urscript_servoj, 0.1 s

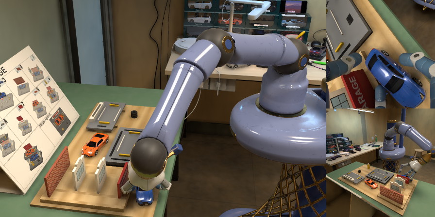R joints -25 68 28 59 128 -94 151, 531 215 46, -3 -64 -76, 4 76 -64, 62, tips 0 -39 146, 34 20 146, -34 19 146. Torso joints 539. Base. Camera 610 977 684, -14 -86 -49, -99 16 0
servoj([-0.4344, 1.1865, 0.4954, 1.0337, 2.2328, -1.6412, 2.6363])
rq_move(143)
set_thumb([0.000, -0.039, 0.146])
set_index([0.034, 0.020, 0.146])
set_middle([-0.034, 0.019, 0.146])
set_torso([0.539])
set_base([0.000, 0.000, 0.0000])

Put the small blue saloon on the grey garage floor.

servoj([-0.4304, 1.1736, 0.4981, 1.0666, 2.2367, -1.6293, 2.6534])
set_thumb([0.000, -0.039, 0.147])
